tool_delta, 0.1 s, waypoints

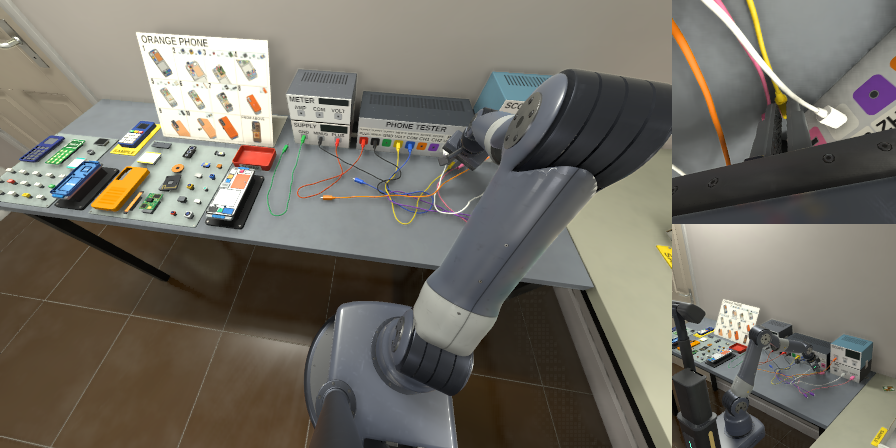R 384 513 563, 15 89 44, -72 -20 66, 9. Base. Camera 1355, 0 84 54, 100 0 0

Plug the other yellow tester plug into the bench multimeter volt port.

R502494500499502495491 B500500500
